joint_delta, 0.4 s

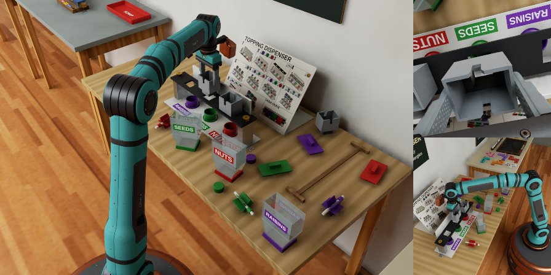R joints -34 15 82 0 82 30, 683 423 210, 0 0 -100, -7 100 0, 73. Base. Camera -52 -683 1000, 41 65 -64, 82 -56 -4

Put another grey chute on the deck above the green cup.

R499500504495498507490 B500500500
